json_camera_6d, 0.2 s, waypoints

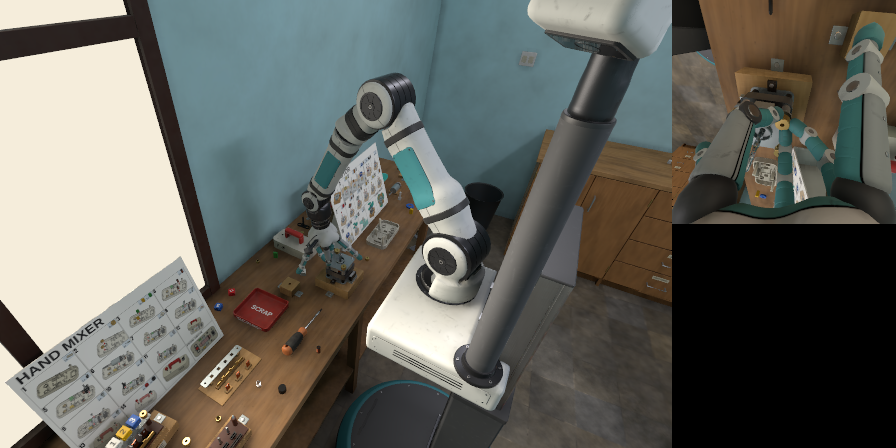R -28 122 1232, 12 80 58, -18 -56 81, 13, tips 0 -14 146, 103 -33 138, 8 11 146, -7 13 146, -105 -34 136. Base. Camera 958, 2 -80 -60
{"arm": {"position": [-0.028, 0.122, 1.232], "rotation": [-0.975, 0.208, -0.079, -0.184, -0.557, 0.810], "gripper": 0.013, "thumb": [0.000, -0.014, 0.146], "index": [0.103, -0.033, 0.138], "middle": [0.008, 0.011, 0.146], "ring": [-0.007, 0.013, 0.146], "little": [-0.105, -0.034, 0.136]}, "base": [0.000, 0.000, 0.000]}

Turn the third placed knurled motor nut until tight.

{"arm": {"position": [-0.027, 0.121, 1.231], "rotation": [-0.970, -0.040, 0.239, 0.222, -0.544, 0.809], "gripper": 0.000, "thumb": [0.000, -0.009, 0.143], "index": [0.103, -0.033, 0.138], "middle": [0.006, 0.007, 0.144], "ring": [-0.006, 0.008, 0.144], "little": [-0.104, -0.034, 0.137]}, "base": [0.000, 0.000, 0.000]}
